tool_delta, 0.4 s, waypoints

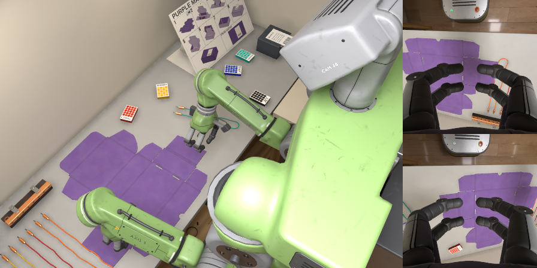R -8 1070 725, -12 98 -17, -55 -21 -81, 20, tips 18 -18 131, 18 18 131, -18 18 131, -18 -18 131. L -210 1072 428, 12 98 17, -55 21 -81, 20, tips 18 18 130, 18 -18 130, -18 -18 130, -18 18 130. Base. Camera 2043, 0 81 58, 100 0 0

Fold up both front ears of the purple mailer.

R502469637500500500501t500500500i500500500m500500500r500500500 L501524638500500500501t500500500i500499500m500499500r500501500 B500500500
